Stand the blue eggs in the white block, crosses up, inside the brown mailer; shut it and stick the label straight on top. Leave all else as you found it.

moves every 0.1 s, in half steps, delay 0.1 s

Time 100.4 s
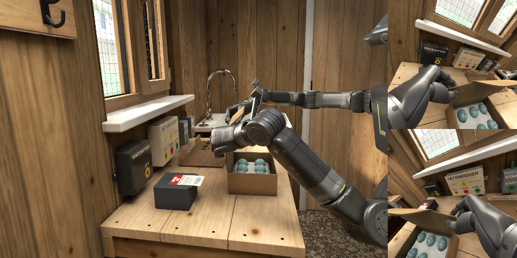C513 R540555521480553418402497522000t515537624i516557626m507543574r490540566l479539559e646542583 L523555445516553583598503479001t515461625i521445626m504445626r488445622l472445609e593584376

Rt500504500i501495499 Lt501490496i499505497m500501498
R502498498t500501499i500497499 Lt502484493i499506496m500502497r500503499
Rt500506497i501492497m500500499r500500499l500501499 Lr501503498
Rt501512496i502487495m500500497r500500497l501500497 Lm500503499
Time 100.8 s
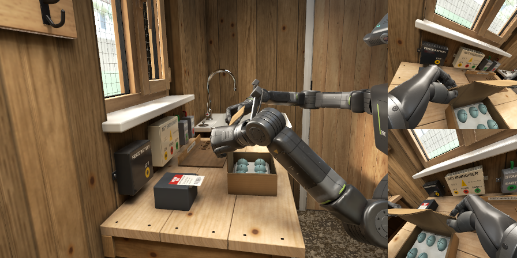C513 R540555521480553417402497522000t516539625i516554626m507543574r490540566l479539559e646542583 L523555445516553583598503479000t515461624i521447625m504447624r487448623l473449609e593584376

R504498499500502500500t501514495i503486494l501501497 L502498498500498500500i500507498
R511498496500514498500m500500497r500500497 L511498498500486500500r500503499
R520498491500528498500i502486494m500500497r500500497l501501498 L521498498500472498500
R527498487500534500500m500500497r500500497l500500498 L527498499500466498500
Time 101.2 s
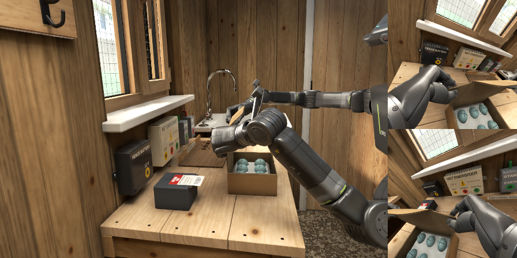C513 R540555521477553418404498526000t516540624i518553625m507543571r490540563l479540556e648541584 L524555445513553584598503483000t515461624i522447625m504447625r487448622l473450609e594585375

R527500485500534500500t501512496m500500497r500500497l500500498 L528498501500464500500
R524500482500536500500 L528500505500462500500
R522502478500542502500m500500497r500501497l500501498 L531500510502460500500t502485495i499505498r501506497
R525502472497544504500e477520490 L534502512504456501500
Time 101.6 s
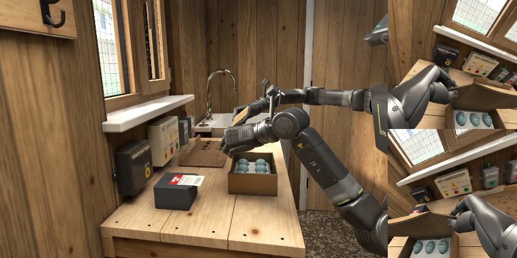C513 R545556519457554427413498550000t515541624i516554625m507544567r490540559l479540554e652538586 L528555445490553584599503510000t514461624i522448625m504447625r487446623l473450609e599590373

R527504464497546506500t502510496m500500497l500501498e460520483 L538504517506454503500
R528506460498546510500m500501498r499501499e446522474 L539506521507456505500
R526508456498544512500 L540510524506456509500i499507497r501503499
R525510454497542514500 L542512526506456511500
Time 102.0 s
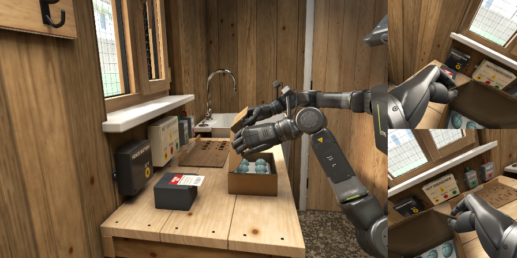C513 R549556515432550446435495576000t515541623i516554626m507544564r490541557l478541552e646543583 L534556447461550578591505542000t515460624i521446626m504447625r487449621l473450609e603596379

R523514451499542516500m500501499r500501499l500501499 L542518528510458514500t501487495i499510496
R524518447500540520500e413564421 L543522532511460516500i500510497
R527528450499534528500e435592421 L546532529512468523500
R530538457499526536500e466606431 L547540523515476531500t499488496
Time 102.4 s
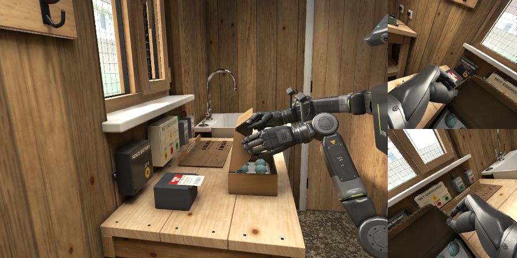C513 R554558508413539470463489592000t516540624i516555626m507545563r490542556l478542551e630551571 L542558451433538563571511569000t517459624i521444626m504447625r488450621l473450609e609605392

R535548466505514540500e499608451 L544550514514488537500
R535554476509504540500e529600475 L539556507509498540500
R529550487510496534500t498511496r500501500e544578494 L528552503504506535500t497489496m501505498
R520540491510492524500e544556502 L518542501501510527500
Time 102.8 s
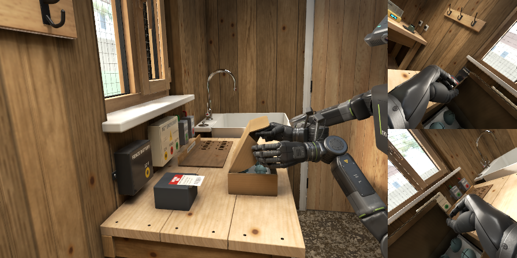C513 R561565503402513483481479596000t517540624i516556626m507546563r490542556l478542551e628572561 L550565452418512556557521579000t517459624i522442627m504445625r488451621l473450609e627614388

R509526496506492511500e530532503 L509526504499508514500
L503514507
hold
hold
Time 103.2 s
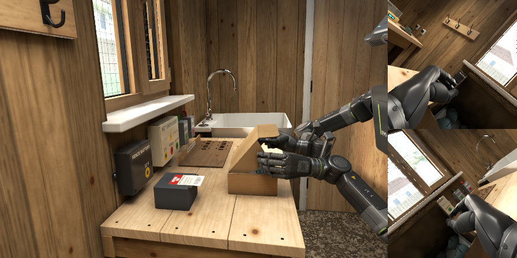C513 R564570502402501481481473594000t517540624i516557626m507545563r490543556l478542551e635580562 L553570451419500558556527578001t517459624i522442627m504445626r488451621l473450609e634614380

Lt498494497i499508497m500503498
Re509512498 L499506508t500499500i500501500m500501500
R498504498 L497506506t500501500i500499500m500499500r500499500l500499500
Re513518496 L497506504t500501500i500499500m500498500r500498500l500498500
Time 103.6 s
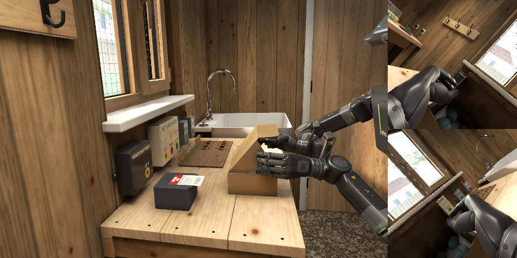C513 R564570502402501480481473594000t516540624i516556626m507545563r490543556l478542551e636581562 L553570451419500559557527578003t517460624i523440628m504445626r488451621l473450609e634614380

R498504498 L496504501t500502500i500499500m500498500r500497500l500497500
R498506498t498511496i503482493e513516496 L498504500t500503500i500499500m500497500r500497500l500497500
L500502498t499507500i499494499m500493500r500491500l500491500
L509502498t498512500i499490497m500489499r500486500l499487500
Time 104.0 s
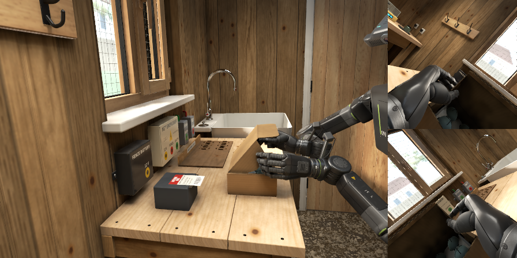C513 R564570503402501480480473594000t516540624i516556626m507545563r490543556l478542551e638584561 L553570451420501559557528577009t517463624i523436628m504441626r488447621l473446609e634614379

L532500492t498516500i499484497m500490499r500483501l499484501e517500485
L545502478t499518500i498484496m500483499r500482501l500483501
L510514445498500498500t500514500i499490499m500486500r500487501l500487500
L457528413496500497500t500509500i500497501r500489500l501488499e505460405
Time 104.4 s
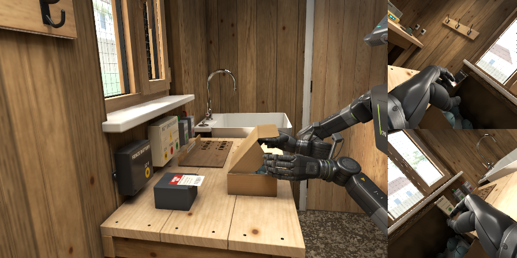C513 R564570503402501480480473594000t516540624i516555626m507545563r490543556l478542551e638584561 L559571448420502560558527577045t515482624i521419624m504424625r488426622l472426610e638614376

L425534399494500497500i500501502e489442392
L416526401489500494500i500502501e477436404
L423488433471502480500e442428426
R500504498500500498500 L435448468453504469500e404416448
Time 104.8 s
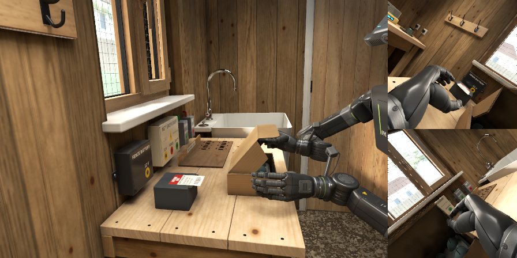C513 R564570503402501480480473594000t516540624i516555626m507545563r490543556l478542551e638584561 L544578428420510559559530575054t515488624i521418625m504419625r488418622l473416609e637603356

L460422507445508466500e385422483
L487416538445512466500e380438525
R500504500 L504412558445516468500e372438556
L511408571445522468500e364424579
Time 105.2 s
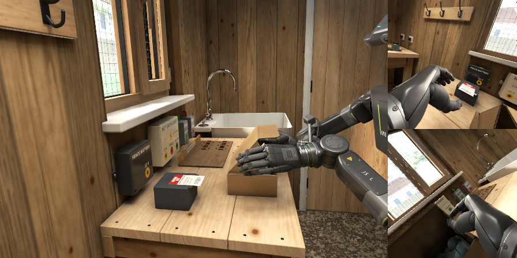C513 R564570502402501480480473594000t516540624i516555626m507545563r490543556l478542551e638584561 L537563430431550553572540557054t515488624i521419625m504419625r488418622l473416609e614588351

L514406578445526468500e369408596
L519406587443534467500e380390610
L527408598439542467500e397374619
L537432606441550467500e426364604
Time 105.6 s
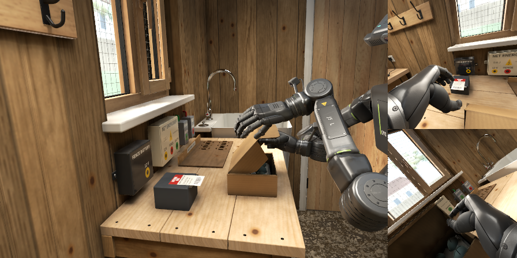C513 R564570502402501480480473594000t516540624i516555626m507545563r490543556l478542551e638584561 L540546447458583537590536523054t515488624i521419625m504419625r488418622l473416609e587569371

L547458612445556468500e453358577
L553494611450560471500e475374558
L559528610456562472500e490406557
L549548586471548479500e495462548
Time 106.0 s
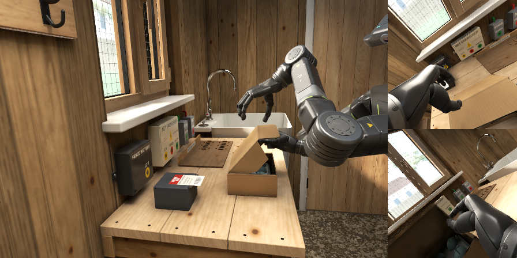C513 R564570502402501480480473594000t516540624i516555626m507545563r490543556l478542551e638585561 L551541469489599510595513473054t515488624i521419625m504419625r488418622l473416609e575540389

L535554553486530487500e497506528
L518558522495514495500
L507552505
L500544500
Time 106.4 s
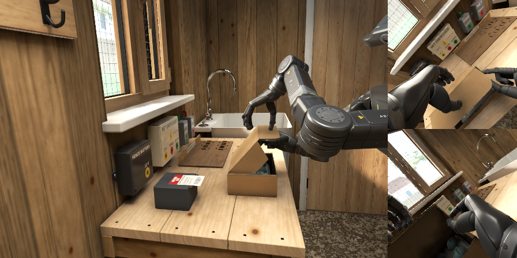C513 R564570503402501480480473594000t516539624i516555626m507545563r490543556l478542551e638585561 L558552479498600499589501454054t515488624i521419625m504419625r488418622l473416609e574537397

L496534499
L494522499
hold
L498504498502500500500
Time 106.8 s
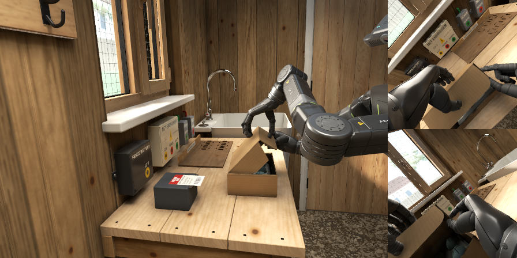C513 R564571503402502480480473594000t515539624i516554626m507545563r490543556l478542551e638585561 L557558479499600500589501454054t515488624i521419625m504419625r488418622l473416609e574542396

L500502498
hold
Rt499510497i502487496
Rt500503499i501496499e506504499
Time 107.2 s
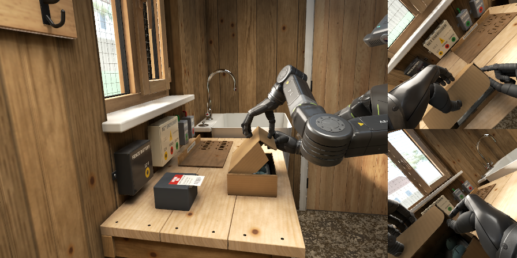C513 R564571503402502480480473594000t515539624i516554626m507545563r490543556l478542551e638585561 L557559479499600500588501453054t515488624i521419625m504419625r488418622l473416609e575542395

Rt500499500i500501500
Rt500499500e511514496 Lt501499500
Rt500499500i500502500
Rt500498500i500502500e511516494
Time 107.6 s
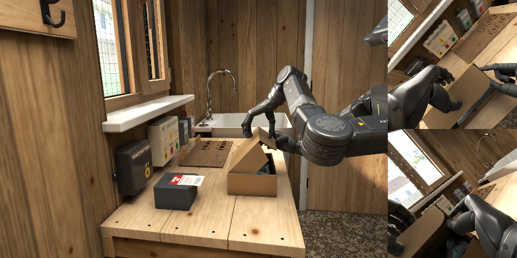C513 R564571503402502480480473594000t515537624i516556626m507545563r490543556l478542551e640586561 L557559479499600500588501453054t515488624i521419625m504419625r488418622l473416609e575542395

R502496498t500494499i499507499m500500502r500499501l500499501
R507500497t500491500i499512499m500501504r500500503l501497503e513516494
R511498498i499509499m500499505r500499504l501498505e518520493
R532498494m500498507r500498507l500499503e531534487
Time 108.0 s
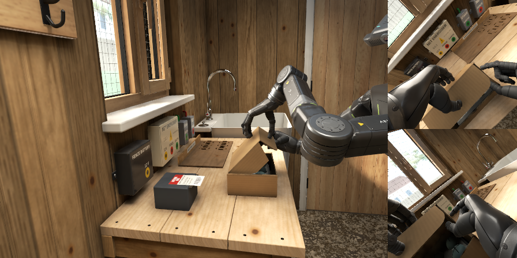C513 R565571502402502480480473594010t515530624i515565625m507546566r490542558l478540553e642589560 L557559479499600500588501453055t515488624i521419625m504419625r488418622l473416609e575542395

R552498495i500500501l500501504e549544487
R561498523i500499501m499499504r500499504l500500503e570530515 L502502498t500498500
R553500556502500498500r500500502e574494550 L502502498501500504500
R505506570510498490500m500500502r500500502l500500502e547458566 L504504501
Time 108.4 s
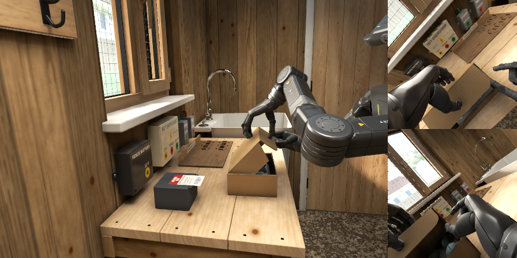C513 R575570505402502479480473594013t515527624i515567626m506543572r490540565l478540557e652596559 L557559479499600500588501453054t516488624i521419625m504419625r488418622l473416609e575542395

R449512566516496479500m500500502l500500501e514442559 L502504498501500504500
R402516547524492470500e477442538 L502506498501500504500t500498500
R383516527531488463500l501499501e453446522 L503506496501498504500
R386504514539482454500e440436517 L503506496501498504500
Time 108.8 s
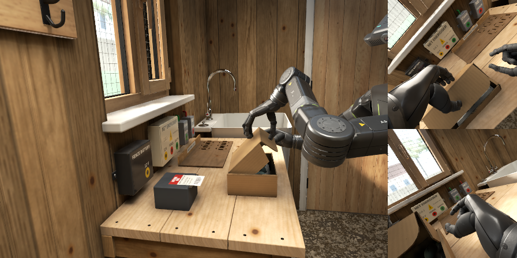C513 R562575517405522477470464588012t515527624i515566626m506543574r490540566l478540559e656586571 L558560479496600500588504453055t515489624i521419625m504419625r488418622l473416609e575543394

R400490504546476447500e436420517 L503504496503500505500
R423474496550468446500e441406520 L505504497503500507500
R447466488552462449500e448400515 L505504497t500497500
R462462483553456453500e455398512 L503504496501500504500
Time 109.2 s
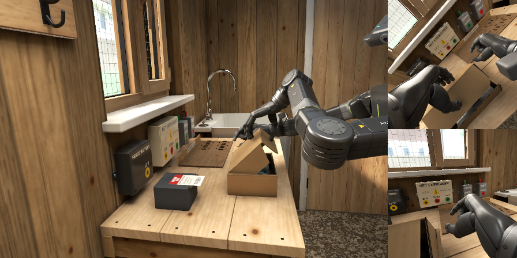C513 R543574518426562475440454565012t515527624i515566626m506543574r490540566l479539560e644570575 L558561479492600501588507454055t515488624i521419625m504419625r488418622l473416609e575544394

R471462479553452457500e459400503 L502504498501500504500
R474468475550448458500 L503506496501498504500t501497501
R475474469547444464500 L503504496501498504500
R476484463545440467500 L503504496501500504500
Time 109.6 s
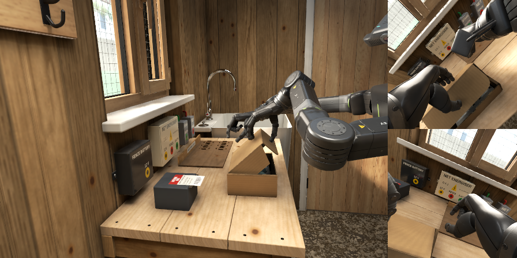C513 R538568514457589483410461521012t515527624i515566626m506543574r490540566l479539560e635550575 L559561479490599502588510454054t515488625i521419625m504419625r488418622l473416609e575544393

R477492459542436473500 L502504498503500505500
R478502453539432477500 L502504498503500505500
R476510451534428480500 L503504496501500504500
R477516447531426485500 L503504496501500504500t500496499
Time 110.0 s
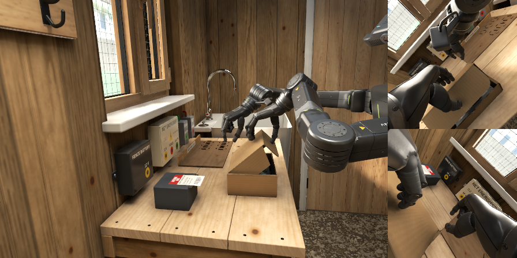C513 R533568506480598497408480467012t515527624i515566626m506543574r490540566l479539560e625537568 L559562479487599503588512454055t515488625i521419625m504419625r488418622l473416609e575545393

R478522443526424491500 L502504498501498504500
R478526441521420494500 L502504498501498504500
R480530443517420497500 L504504499503500505500
R484536444512422500500 L504506499503500507500
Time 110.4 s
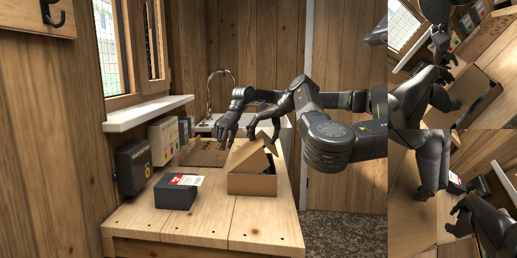C513 R528573494487599506440496420012t515527624i515566626m506543574r490540566l479539560e614537554 L560563479485599503588515454053t515487624i521419625m504419625r488418622l473416609e575545393

R489538449508430503500 L502506498
R500542467504454503500 L502504498501500504500t500498500
R510540488502482502500e498520491 L502504498501500504500
R515534497500496502500e506516511 L502506500501500506500
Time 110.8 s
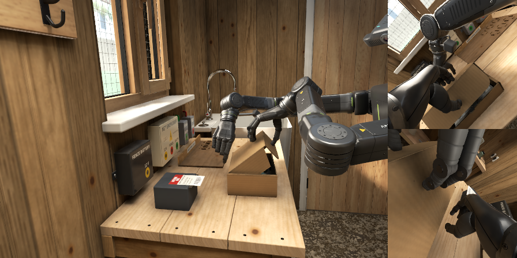C513 R526582485484599504477500403012t515527624i515566626m506543574r490540566l479539560e606543539 L560564478482598504587518454053t516487624i521419625m504419625r488418622l473416609e575546392

R513524498 L498508502501500506500
R508512499 L494512501503500507500t500498500
L492516501t500498500
L489516502501498504500
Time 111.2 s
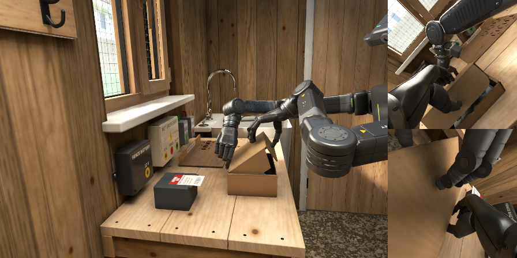C513 R528587485483599504478500402012t515527624i515567626m506543574r490540566l479539560e607546541 L560566479478598505586521454054t515488624i521419625m504419625r488418622l473416609e576547391

L487516502
R502500500 L487518502501500504500
Ri500499499 L490516500t499496501
L494510501
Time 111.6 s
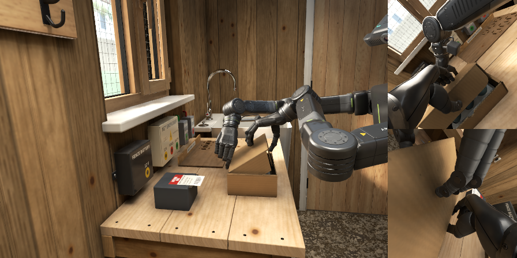C513 R528587485483599504478500402012t515527624i515567626m506543574r490540566l479539560e607546541 L558569479477597505586523454056t516490624i521419625m504419625r488418622l473416609e576549391

Lt499494500
hold
Lt499493500
Ri499501500
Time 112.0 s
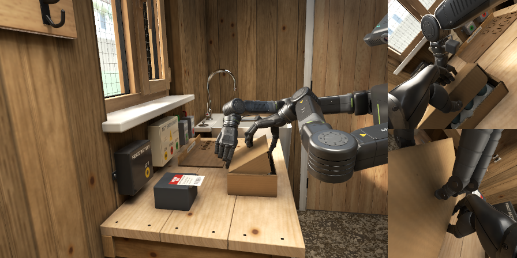C513 R528587485483599504478500402012t515527624i515566625m506543574r490540566l479539560e607546541 L557570479476597505586523454056t515490625i521419625m504419625r488418622l473416609e576550390

Lt498493500
Ri500501501 L500504498503498507500t498492500
Rt501499500 L505510497504498513500
L505514497503498515500t499493499
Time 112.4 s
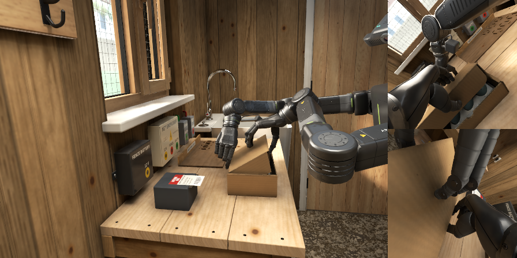C513 R528587485483599504478500402012t515528624i515567625m506543574r490540566l479539560e607546541 L558570479474596505585526454054t515488625i521419625m504419625r488418622l473416609e576550390

L505514497503500515500
L507516497503500515500
L509516498505500515500
L511514498505500517500t500496500
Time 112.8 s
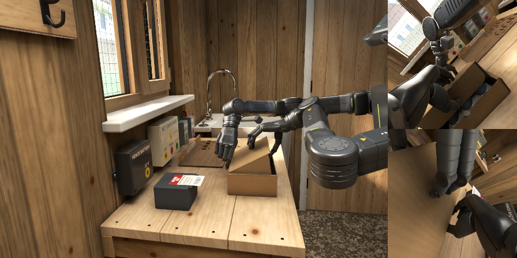C513 R528587485483599504478500402013t515527624i515567626m506543574r490540566l479539560e607546541 L559573479464593508582535455052t514486624i521418625m504419625r488418622l473416609e577553389

Ri500499499 L513514496505500519500t500497500i500502500e503512494
L513514496e501508496
L509512498t500498500e502506498
R502490500 L504508499497498485500t500499500i500505500
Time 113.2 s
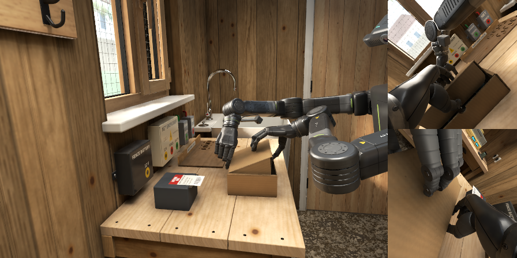C513 R528587485483599504478500402012t515527624i515566625m506543574r490540566l479539560e607546541 L561576478455589510578544456053t514485624i521416625m504418625r488418622l473416609e577556388

R502482500t500503500i500499500 L506506499494500468500t500499500
R500476500t501508499i501494499m500500498r500500498l500500498 L506508499492500464500i501506500
R498474500t500511497i501491498m500500497r500500497 L506512499492500468500t500494500i500503500r500504500l500503500
R500474500t500497501i500502501m500500501r500500501l500500501 L506516499494500475500t500491500i500504500m500502500
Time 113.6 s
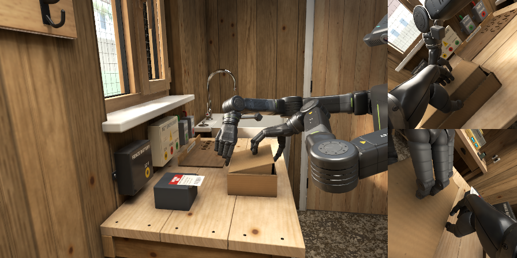C513 R528583485483599504478500402006t516532624i516562624m506543573r490540565l479539558e607544541 L562578478473596506585527455056t515487624i521416625m504417625r488418622l473416609e577555389

R502474502t499493501r500500502 L506518499495502481500
R503472505500502500500 L504518499496502487500t500492499i500505500m500504500l500502500
R505472505500506498500i499502500 L504518499498500491500t500491499i500506500m500505500r500501500
R511474508499508496500 L502516498t500492499
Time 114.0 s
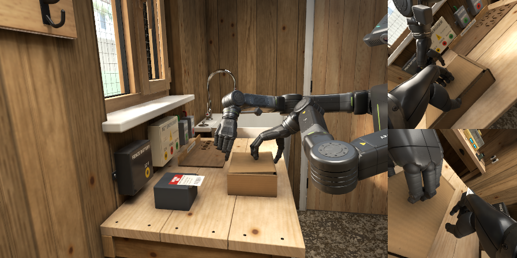C513 R528578485484599504477500403012t515528624i516566626m506543575r490540566l479539560e607542541 L563581478484599504588516454053t515484625i521416625m504416625r488422622l473420609e577556389

R514476513499510496500 Lt500495499i500505500r500501500
R518478515499514496500 L500488498t501498500i500503500m500503500
R519480516499518496500 L495462495t501499500i500502500e494474499
R523484518497520493500 L470450476509496508500t500505500r500497500l500497500e500474465
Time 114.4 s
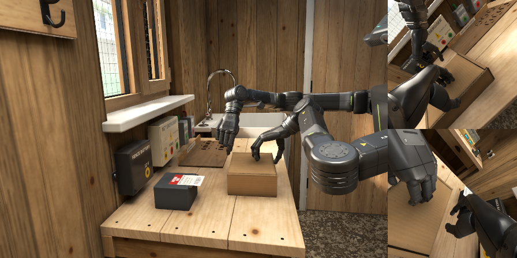C513 R531574488487599504468500405012t515527624i515566625m506543575r490540566l479539560e608540544 L563580477486599503588514454047t515482624i521420625m504419625r488423622l473421609e577557389

R527486519497520493500 L442458449517494517500t500506500i500499500m500499500r500495500l500496500
R527488517497520493500e519490532 L424472427522494522500t500505500r500496500
R526488515497518495500e517488530 L415484419524494525500l500498500
R525490519497518495500 L411488419526494525500
